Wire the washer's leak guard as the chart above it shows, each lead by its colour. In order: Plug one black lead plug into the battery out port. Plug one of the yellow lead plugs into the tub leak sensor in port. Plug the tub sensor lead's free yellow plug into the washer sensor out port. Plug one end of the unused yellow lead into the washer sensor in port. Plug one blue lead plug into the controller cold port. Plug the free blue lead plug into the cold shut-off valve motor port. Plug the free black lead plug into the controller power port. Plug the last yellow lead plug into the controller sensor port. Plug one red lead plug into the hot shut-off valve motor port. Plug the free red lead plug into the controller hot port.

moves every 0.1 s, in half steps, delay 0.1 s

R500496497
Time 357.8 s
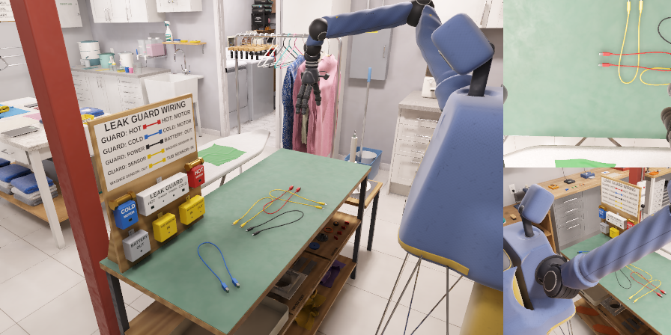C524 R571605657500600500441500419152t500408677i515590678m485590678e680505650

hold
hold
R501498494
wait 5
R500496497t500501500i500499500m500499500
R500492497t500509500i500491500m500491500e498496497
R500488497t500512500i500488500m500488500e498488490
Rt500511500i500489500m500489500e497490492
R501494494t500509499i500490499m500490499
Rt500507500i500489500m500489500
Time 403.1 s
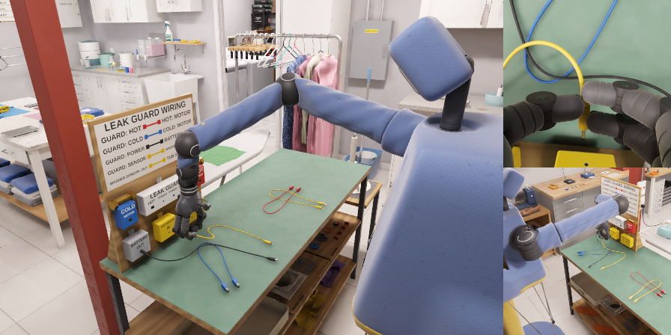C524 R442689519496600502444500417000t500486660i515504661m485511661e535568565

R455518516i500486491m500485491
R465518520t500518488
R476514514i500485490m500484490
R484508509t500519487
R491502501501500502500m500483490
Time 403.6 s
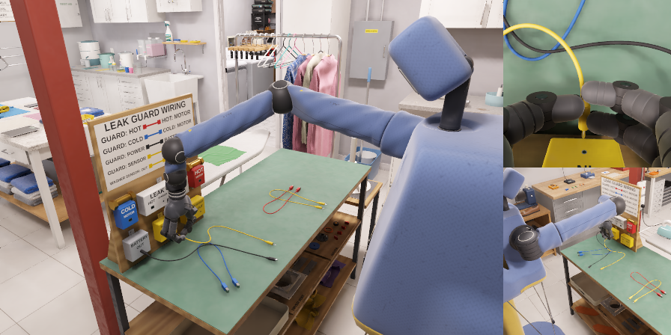C524 R432694523496600503442500419000t500486660i515504661m485511661e530572561

Rt500520487i500485490
Rt500520486i500484489
R502496499
Rt500521485i500483489m500482489
hold
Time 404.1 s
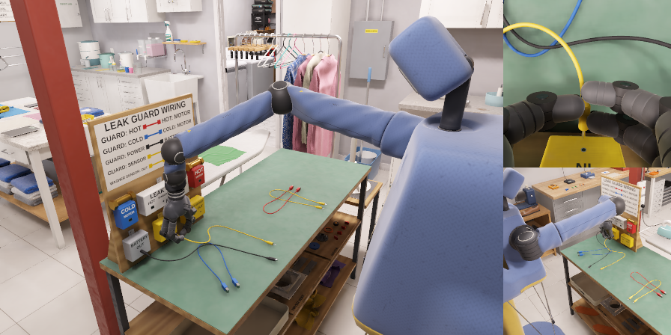C524 R432694524496600503442500419000t500486660i515504661m485511661e530573561

hold
R496498498
R491496501
R489496505
R489498505
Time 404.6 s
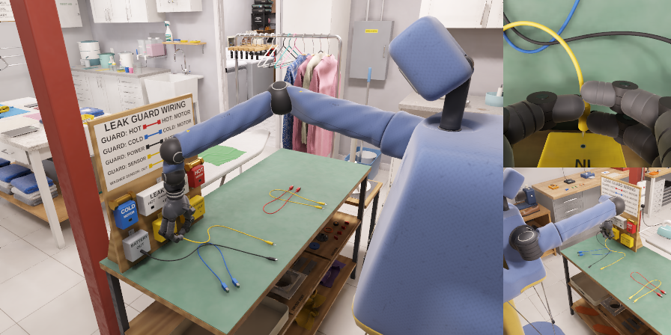C524 R430694524496600503442500419000t500486660i515504661m485511661e530573560

R489498505
R489496505
R492496503
R494498502
R496498501t500522484i500483488m500480488
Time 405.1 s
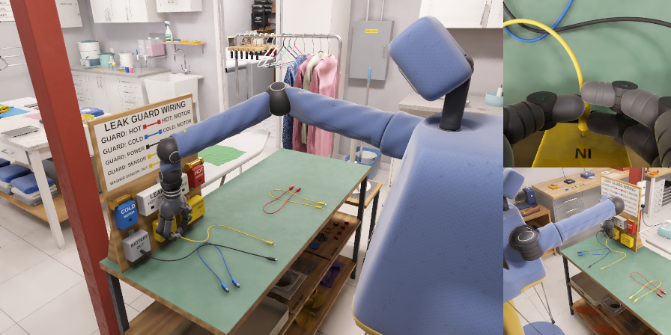C524 R428694526496600503442500419000t500486660i515504661m485511661e528573559

Rt500525482i500481486m500478486
Rt500526480i500479485m500477485
hold
Rt500527479i500479484m500476484
R497496500
R494496502
R492496503t500528477i500478483m500475483
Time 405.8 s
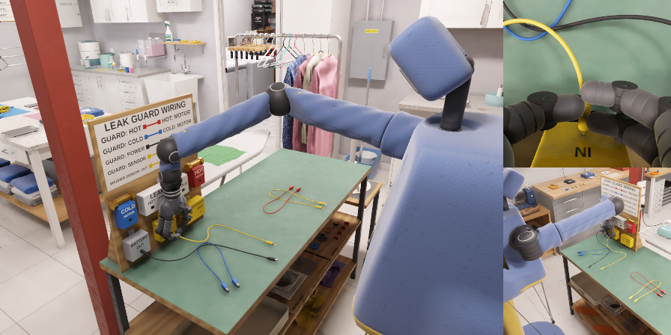C524 R427694526496600503442500419000t500486660i515503661m485511661e528573558

R492496503
R491496504
hold
hold
R489496505
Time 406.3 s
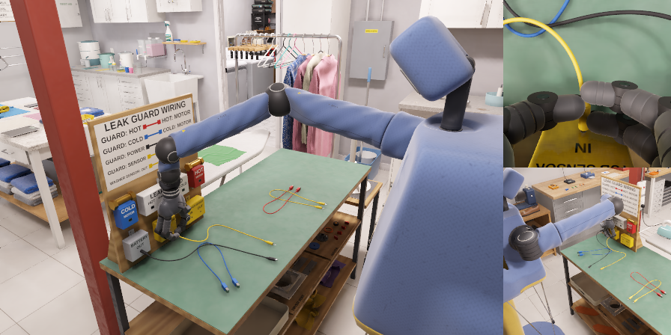C524 R427694527496600503441500419000t500487660i515503661m485511661e528574558

R484494509
R481494511
R484496509
R482496510
hold
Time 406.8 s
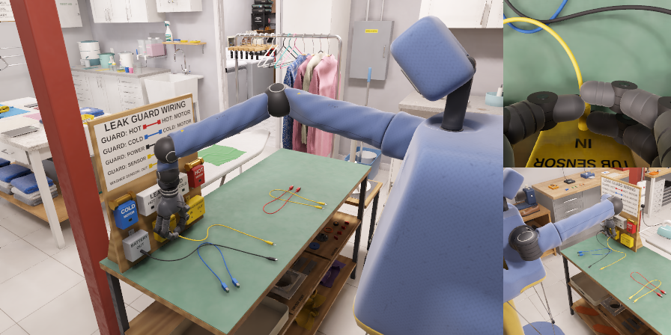C524 R426693527496600503442500419000t500486660i515503661m485510662e527574557

hold
R487496506
R492496503
R497496500e503494500
R502496496
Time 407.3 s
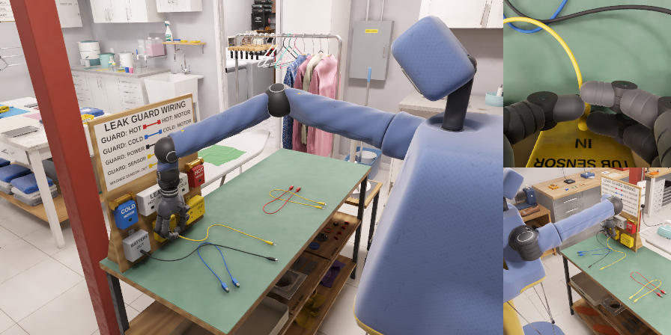C524 R426693527496600503442500419000t500486660i515503661m485510662e527573557

hold
hold
R502496496t500528478i500479484m500475483
Rt500519485i500488489m500484488
Rt500503493i500507496m500501495
Rt500489499i500518499m500513498
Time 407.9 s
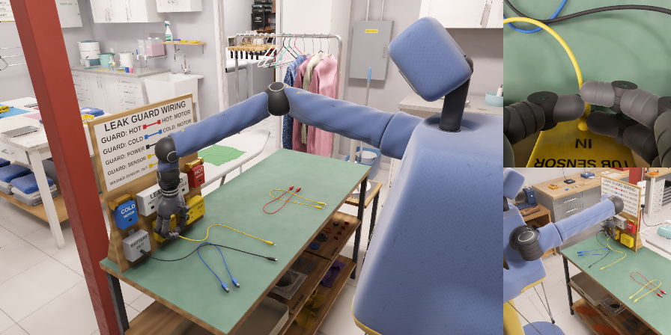C524 R426693527496600503442500419000t500486660i515503661m485511662e527573558

Rt500486501i500521500m500515499
Rt500485502i500518501m500514501
R500498497t500494500i500508501m500506501
hold
Rt500502499
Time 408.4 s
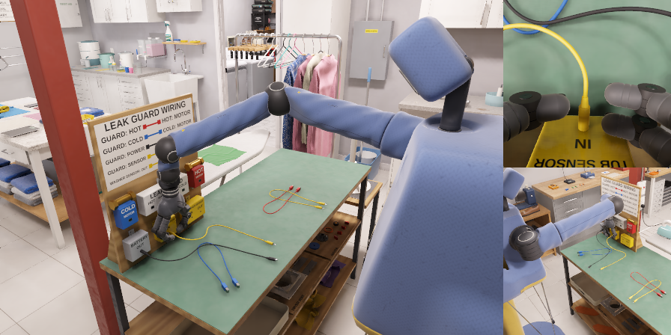C524 R426693527496600503442500419031t500472659i515525660m485525660e528573558

Rm500499500
hold
hold
R502492496
R504486495
R509478491
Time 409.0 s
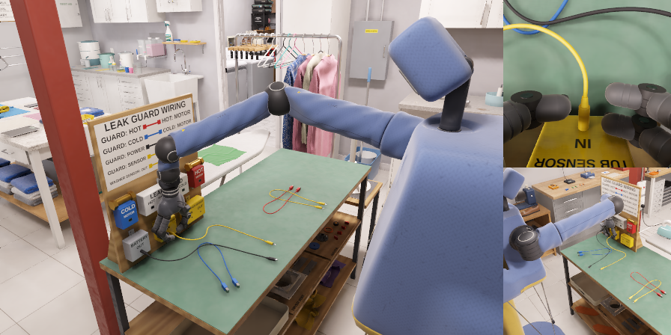C524 R426692527496600503442500419028t500474658i515525660m485525660e528572558

R515472487
R528468478
R541468469
R559472462500498500500e523484523
R570476456500494500500e527468521
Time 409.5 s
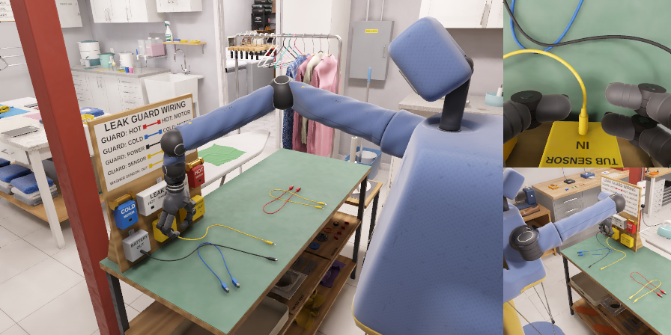C524 R436685521495600503442500419028t500474658i515525660m485524660e533567563

R570480464499480498500e528464519
R567486473499464498500e530474523
R562492491498444497500e536476526
R558496506499428496500e534478525
R555496513500420497500e537474525
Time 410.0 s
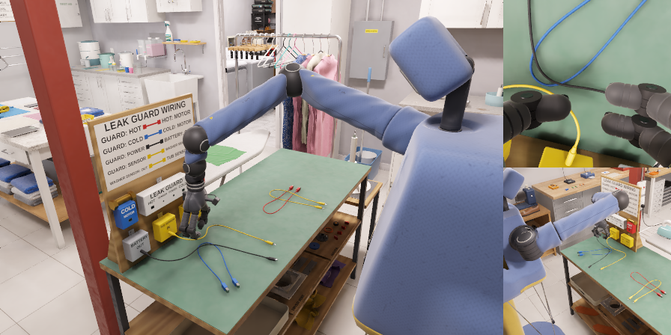C524 R454682516495600501480500402028t500474658i515525660m485524660e543557570

R555498513499416498500e539474524
R554496514499414498500e538474522
R555498515500414497500e534474518
R553496517500414497500e533474516
R554498514500414497500e531474513
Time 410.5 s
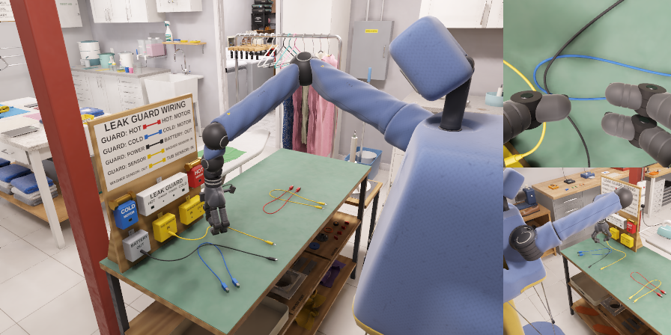C524 R469682521497600498558500419028t500474658i515525660m485524660e554548575

R554496514502414499500
R556498514502414499500
R554496514502414499500e530472508
R553498517502414499500e528470505
R552496515502414499500e534480513
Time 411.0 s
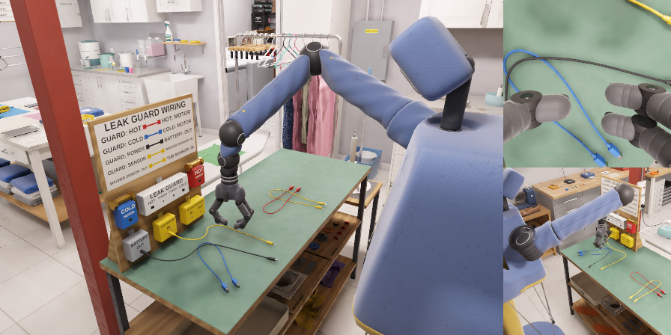C524 R484682526499600498599500488028t500474658i515525660m485524660e563539578

R556498514502416499500e539498524
R560502516503422500500e547524540
R564508519503428500500e550522541
R570514520502436499500
R571514518502442499500e555520537
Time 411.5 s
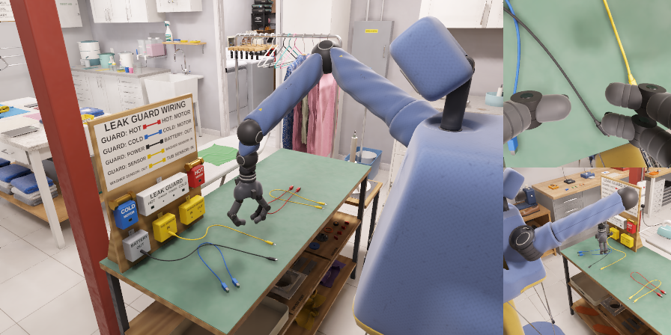C524 R501684531500600499582500557028t500474658i515525660m485524660e576541586

R567514516500452500500e561540545
R560514516500460500500e555530537
R542510512502472499500e534514520
R525506504502484499500e521506512
R512500499500492500500
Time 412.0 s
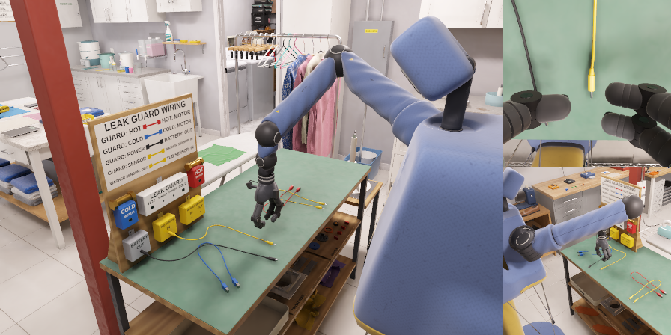C524 R515688536500600500559500581028t500474658i515525660m485524660e587546593

R505498497
hold
hold
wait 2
R499508498
R497524500502498499500t500506497i500495498m500495498
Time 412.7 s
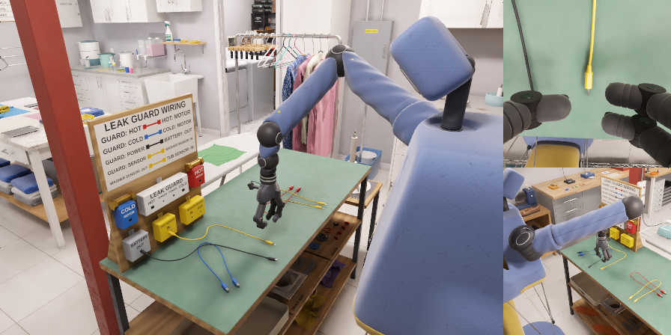C524 R515688536500600500558501582028t500474658i515525660m485524660e588547594

R496546501502496499500t500503500i500497500m500497500e491560519
R494562502500494500500t500505498i500495498m500495498e492582523
R495568503500494500500t500512494i500489495m500489495e485568513
R494562502501494502500t500501500i500498500m500498500e482554505
R499546498t500506498i500494499m500494499e494556509
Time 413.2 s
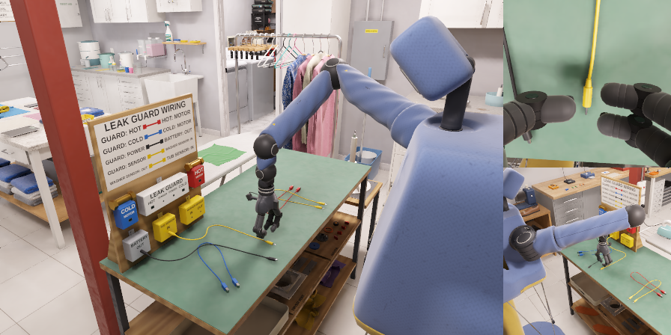C524 R514703537501600500554500584011t500484654i515517657m485516657e582562596

R502532499t500493505i500505504m500505504e509562516
R502522499t500495503e508548511
R502518496m500505502e501528504
R499510496e498514501
R500504497i500501500e500510500
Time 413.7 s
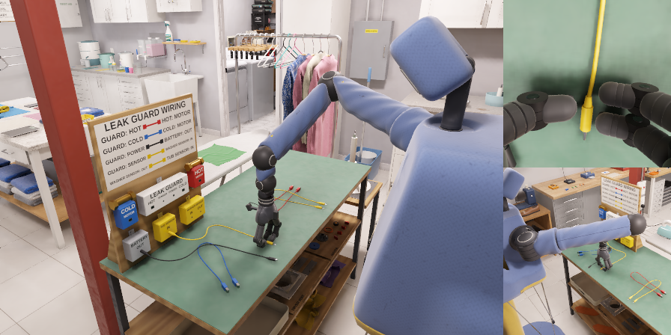C524 R514712537500600500553500585019t500478658i515520660m485520660e583571598

R500502497e500508500
Re505508504
Rm500501501
hold
Rt500504501i500497501m500497501
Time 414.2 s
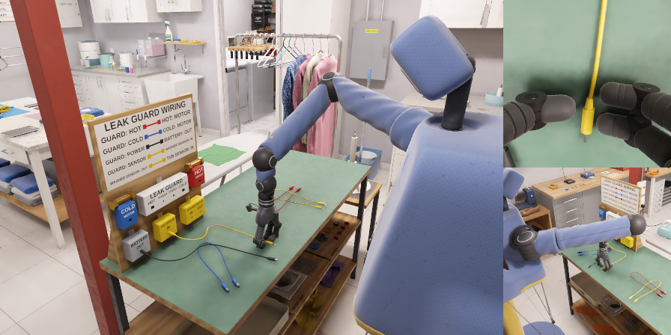C524 R514712537500600500553500585020t500478658i515520659m485520659e583572598

Rt500505501i500496501m500496501
hold
Rt500504500i500495500m500495500
Rt500503500i500495500m500495500
Rt500503500i500495500m500495500
